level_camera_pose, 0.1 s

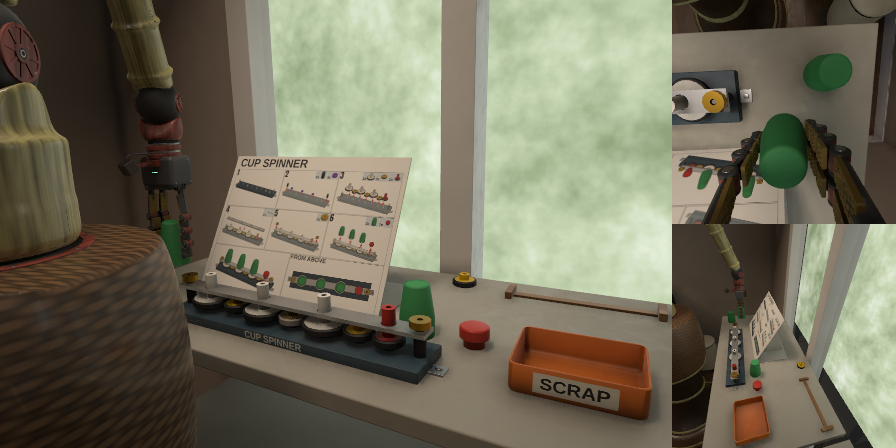R -332 235 939, 0 100 -1, -85 1 53, 53. Camera 338, -1 21 98, 100 4 0
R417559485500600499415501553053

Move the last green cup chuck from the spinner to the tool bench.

R417570485500600500415500553044
